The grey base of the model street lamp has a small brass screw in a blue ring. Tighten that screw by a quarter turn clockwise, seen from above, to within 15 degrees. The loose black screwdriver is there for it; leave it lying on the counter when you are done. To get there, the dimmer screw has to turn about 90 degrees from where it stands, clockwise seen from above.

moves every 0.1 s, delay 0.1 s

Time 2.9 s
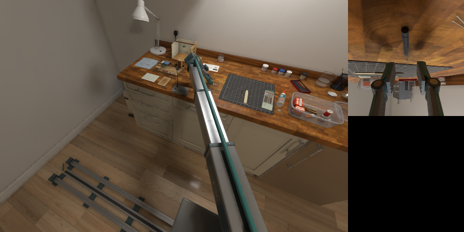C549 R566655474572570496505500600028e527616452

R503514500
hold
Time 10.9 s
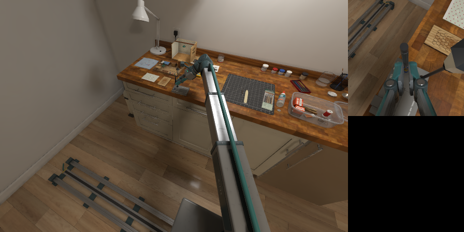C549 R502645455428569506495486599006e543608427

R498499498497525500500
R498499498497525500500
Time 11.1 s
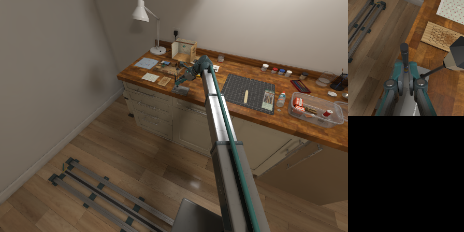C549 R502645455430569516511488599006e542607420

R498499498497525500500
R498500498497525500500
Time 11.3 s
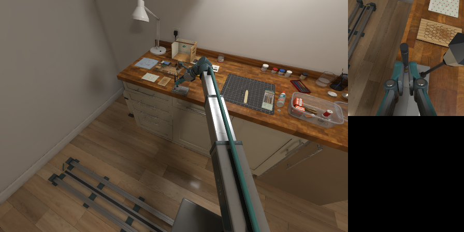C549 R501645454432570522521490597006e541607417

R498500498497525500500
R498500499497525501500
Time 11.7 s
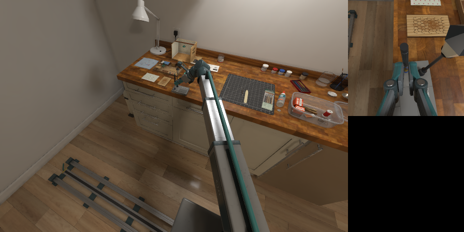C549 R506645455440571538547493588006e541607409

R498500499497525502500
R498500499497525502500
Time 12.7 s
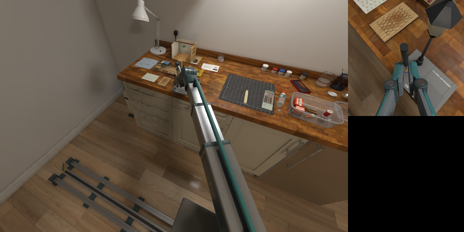C549 R499645453474572564592498539006e518606392

R497500499500525500500
R496500499500525501500
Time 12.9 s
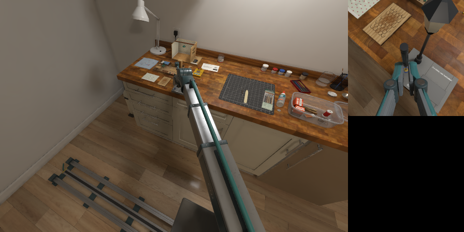C549 R499645453483572567597498526006e513606390

R496500499500525501500
R496499500500523501500
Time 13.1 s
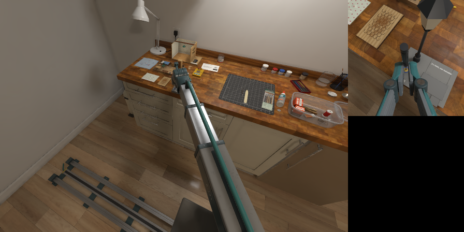C549 R498645453492572569599498513006e508606389

R497499500500520500500
R498499501500514500500
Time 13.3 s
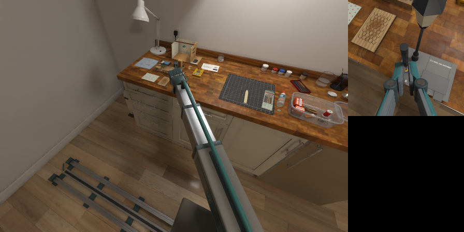C549 R497645453503572569600499497006e501606389

hold
R500500500
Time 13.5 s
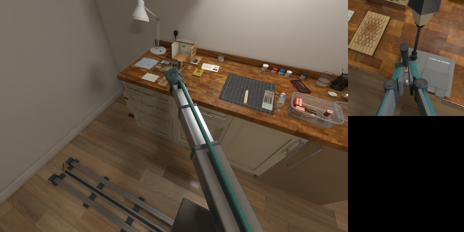C549 R497644453508572569599499490006e500606389

hold
hold
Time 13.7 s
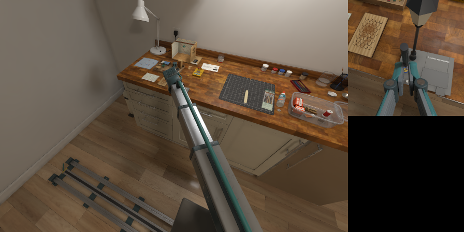C549 R497644453510572569599499487006e499606390

R500498500
R500496499
R502489497
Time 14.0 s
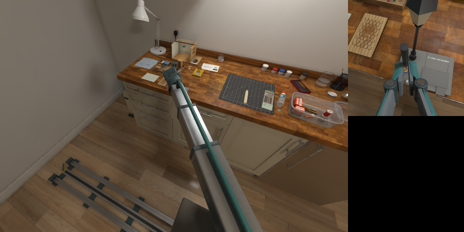C549 R497644453510572569599499487006e499606390

R505483493499498498500
R514481484494492486500
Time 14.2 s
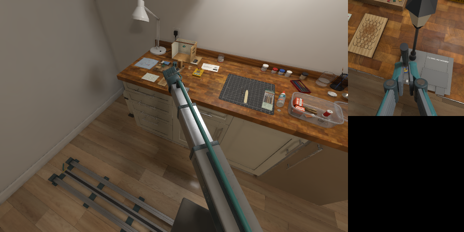C549 R497643452510572569599499487006e499604389

R525482476488485473500
R540485481482480463500
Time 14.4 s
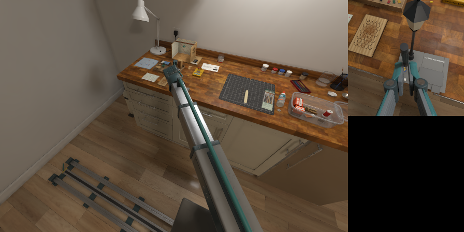C549 R499639450512573567599492491006e500600387

R553487494477477459500
R561490512474476460500
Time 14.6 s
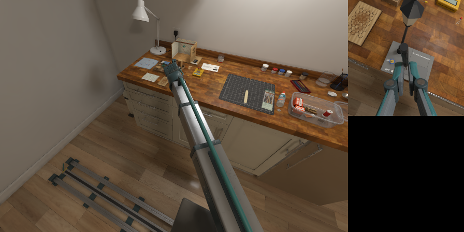C549 R504638447517575563597477501006e500599387

R564492524472476462500
R564495531470476464500
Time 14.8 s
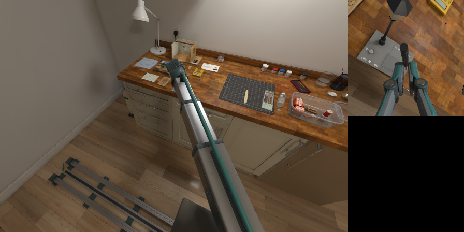C549 R520636449530579554586453521006e510595397

R564497533468476466500
R562506533467477469500
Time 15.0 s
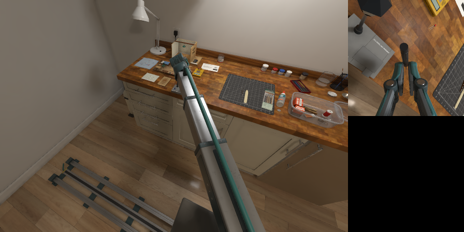C549 R523635452536580548575445536006e508593400

R560516532465477471500
R556528530464478474500
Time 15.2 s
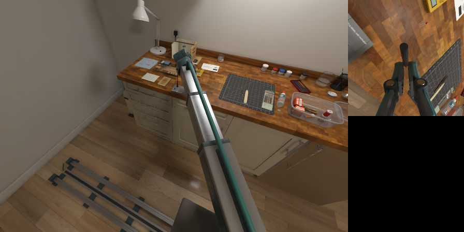C549 R533635457545581538559441555006e512593411

R553536529463479476500
R551540527462480479500
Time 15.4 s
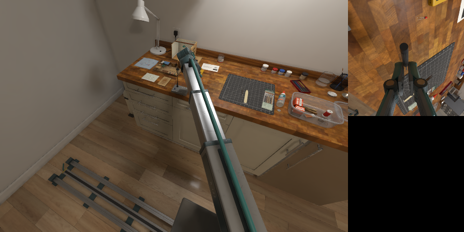C549 R547639463553580528543446572006e520597422

R549541526461481481500
R543536522460483484500
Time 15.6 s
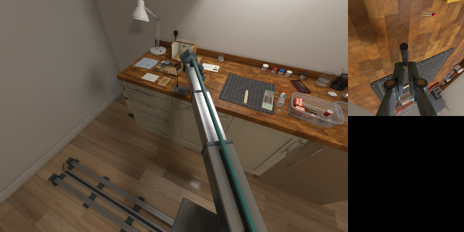C549 R552646467561577516524462589006e521606436

R536530518462485486500
R527523514472489491500
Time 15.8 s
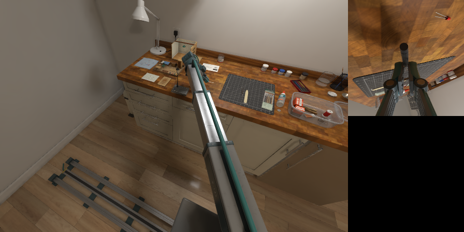C549 R559652471567574506513481597006e524613445

R519518510484494495500
R513514507
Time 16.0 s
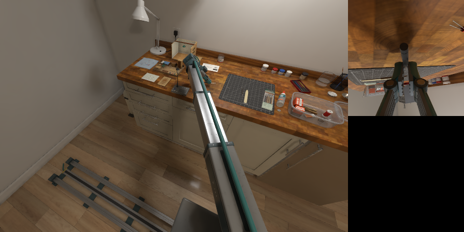C549 R564656473571571498506496600006e526617450

R510510505498499499500
hold
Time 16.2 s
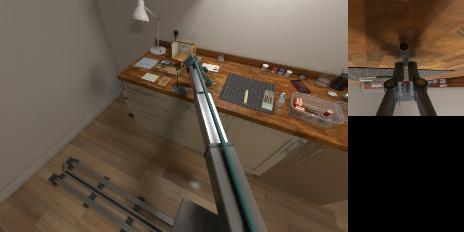C549 R566658474571570497505499600006e527619451

R504503502
R501501501
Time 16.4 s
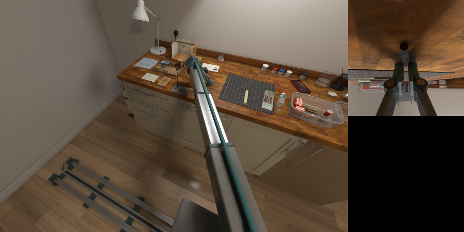C549 R567659475572570497505500600006e528620452

hold
hold
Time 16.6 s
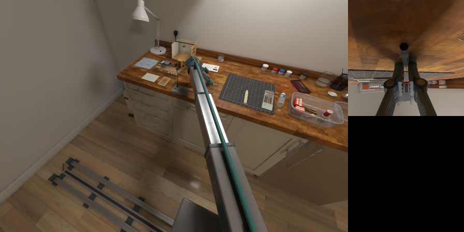C549 R567659475572570497505500600006e528620452

R500500500500500500515
hold
hold
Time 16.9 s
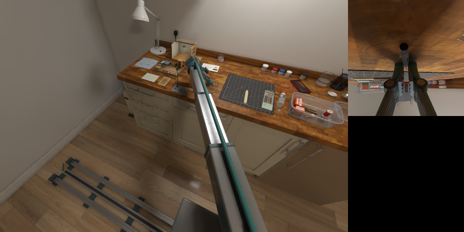C549 R567659475572570497505500600009e528620452

hold
hold
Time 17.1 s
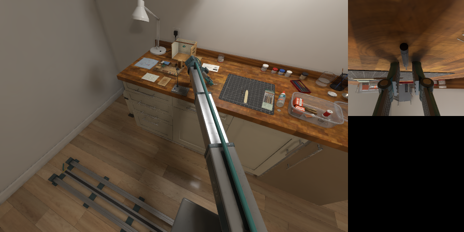C549 R567659475572570497505500600022e528620452

hold
R500496500
R500488500
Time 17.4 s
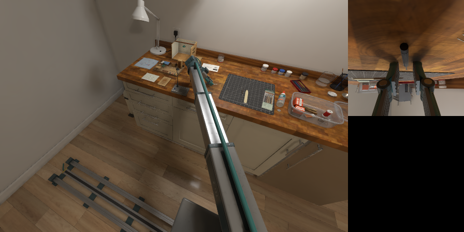C549 R567659475572570497505500600022e528620452

R498478500500500500516
R493467500
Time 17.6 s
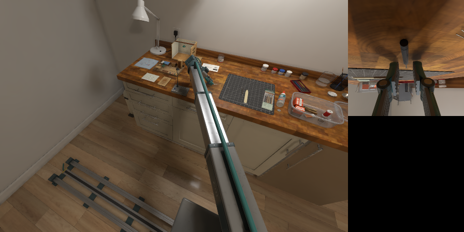C549 R567656475572570497505500600022e528617452

R486457500500500500532
R478449501
